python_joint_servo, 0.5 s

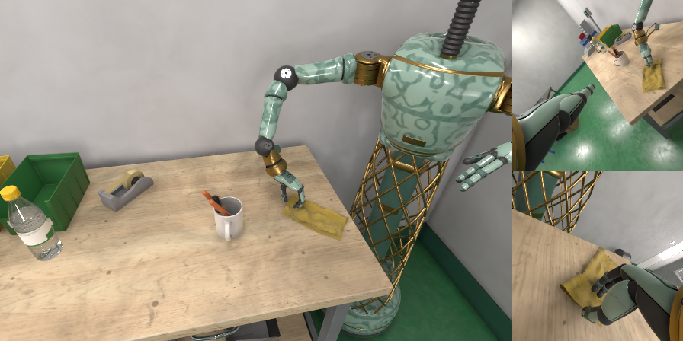R joints 82 62 53 79 -33 -46 -111, 335 -259 845, 1 0 -100, 0 100 0, 27, tips 13 19 105, 18 59 105, 3 59 105. L joints 105 74 102 133 98 72 -158, 332 161 1118, 0 0 -100, -77 64 0, 25, tips 47 -87 63, 22 -121 81, 3 -128 85. Torso joints 764. Camera 963 15 1495, -66 -43 -62, -55 84 1
right.servo_j([1.424, 1.075, 0.919, 1.387, -0.569, -0.805, -1.940])
right.gripper.move(0.027)
right.move_thumb(0.013, 0.019, 0.105)
right.move_index(0.018, 0.059, 0.105)
right.move_middle(0.003, 0.059, 0.105)
left.servo_j([1.833, 1.297, 1.784, 2.318, 1.710, 1.257, -2.752])
left.gripper.move(0.025)
left.move_thumb(0.047, -0.087, 0.063)
left.move_index(0.022, -0.121, 0.081)
left.move_middle(0.003, -0.128, 0.085)
torso.move(0.764)

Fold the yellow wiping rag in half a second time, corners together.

right.servo_j([1.353, 1.034, 0.942, 1.316, -0.523, -0.800, -1.997])
right.move_thumb(0.013, 0.020, 0.105)
right.move_index(0.018, 0.060, 0.105)
left.servo_j([1.831, 1.292, 1.782, 2.312, 1.708, 1.256, -2.754])
